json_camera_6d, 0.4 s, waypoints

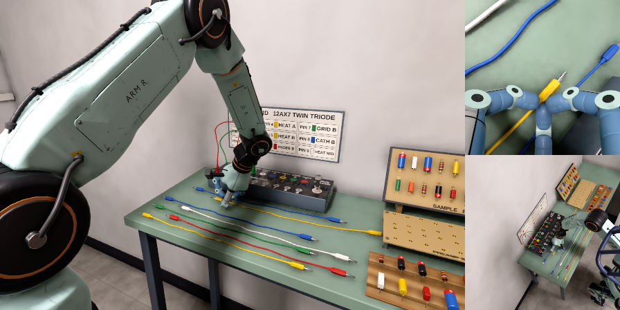R -27 145 846, -35 74 57, 17 -55 82, 5, tips 0 -13 132, 9 7 129, -5 4 132. Base. Camera 428, -3 -94 -34
{"arm": {"position": [-0.027, 0.145, 0.846], "rotation": [-0.921, -0.385, -0.068, 0.169, -0.549, 0.819], "gripper": 0.005, "thumb": [0.000, -0.013, 0.132], "index": [0.009, 0.007, 0.129], "middle": [-0.005, 0.004, 0.132]}, "base": [0.000, 0.000, 0.000]}

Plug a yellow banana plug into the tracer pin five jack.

{"arm": {"position": [-0.033, 0.125, 0.833], "rotation": [-0.920, -0.386, -0.069, 0.168, -0.546, 0.820], "gripper": 0.000, "thumb": [0.000, -0.006, 0.129], "index": [0.005, 0.002, 0.127], "middle": [0.002, -0.002, 0.126]}, "base": [0.000, 0.000, 0.000]}
